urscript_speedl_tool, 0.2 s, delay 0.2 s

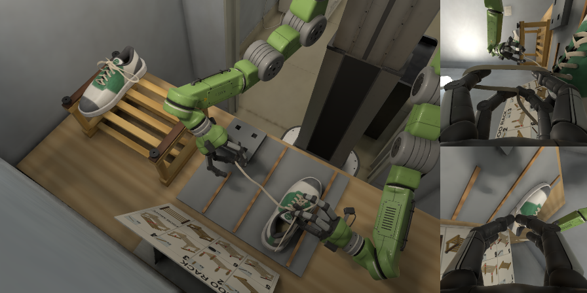R 4 850 417, 55 76 -35, 84 -50 21, 0, tips 18 -5 144, 18 10 145, -18 31 146, -18 -37 147. L 181 852 279, -82 -15 56, -15 99 4, 68, tips 19 37 146, 18 -47 147, -18 1 139, -18 11 144. Base. Camera 1024, -4 87 49, 100 4 0

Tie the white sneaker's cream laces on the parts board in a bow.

speedl(in_tool([-0.005, 0.037, -0.024, -0.17, -0.10, 1.02]), a=5) # right
rq_move(255) # right
set_thumb([0.000, 0.000, 0.000]) # right
set_index([0.000, 0.000, 0.000]) # right
set_middle([0.000, 0.000, 0.000]) # right
set_ring([0.000, 0.000, 0.000]) # right
speedl(in_tool([0.000, 0.000, 0.000, 0.00, 0.00, 0.00]), a=5) # left
rq_move(115) # left
set_thumb([0.000, 0.000, 0.000]) # left
set_index([0.000, 0.000, 0.000]) # left
set_middle([0.000, 0.000, 0.000]) # left
set_ring([0.000, 0.000, 0.000]) # left
set_base([0.000, 0.000, 0.00])
